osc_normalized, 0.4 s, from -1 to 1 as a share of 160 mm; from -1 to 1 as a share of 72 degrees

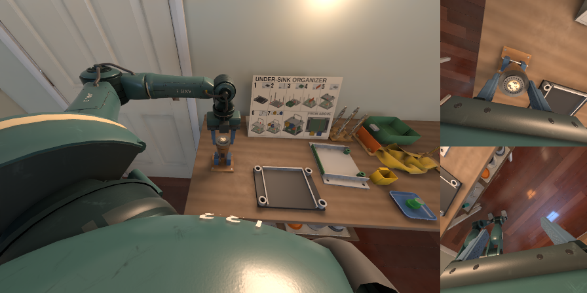R 320 -359 296, 0 0 -100, 0 -100 0, 110. L 419 289 145, 0 -1 -100, 65 -76 0, 58. Base. Head 38 47. Camera 93 49 545, 54 42 -73, 62 -79 0

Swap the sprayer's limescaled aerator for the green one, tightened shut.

[0.000, 0.000, 0.000, 0.000, 0.000, 0.000, -1.00, 0.004, -0.001, 0.011, 0.004, 0.002, 0.405, 0.12, 0.000, 0.000, 0.000, 0.000, 0.000]
